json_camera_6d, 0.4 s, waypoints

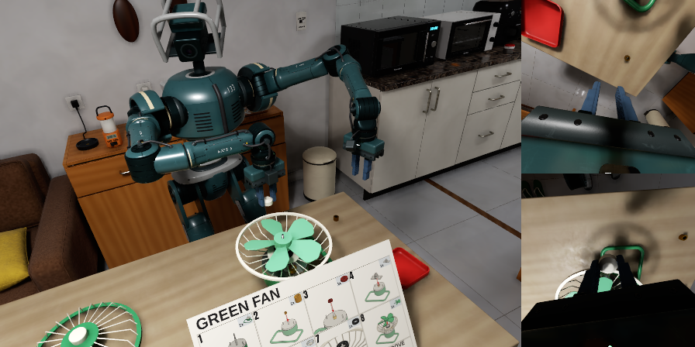R 20 77 1006, 9 85 52, 84 -34 42, 30. L 306 -1 1031, 9 85 52, -61 -37 70, 28. Base. Camera 759, -9 -85 -52
{"right": {"position": [0.020, 0.077, 1.006], "rotation": [-0.535, -0.399, 0.745, 0.840, -0.344, 0.420], "gripper": 0.030}, "left": {"position": [0.306, -0.001, 1.031], "rotation": [-0.785, 0.380, -0.489, -0.613, -0.369, 0.699], "gripper": 0.028}, "base": [0.000, 0.000, 0.000]}

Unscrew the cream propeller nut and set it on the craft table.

{"right": {"position": [0.010, 0.103, 1.109], "rotation": [-0.184, -0.502, 0.845, 0.979, -0.167, 0.114], "gripper": 0.000}, "left": {"position": [0.306, -0.001, 1.031], "rotation": [-0.785, 0.380, -0.489, -0.613, -0.368, 0.699], "gripper": 0.028}, "base": [0.000, 0.000, 0.000]}
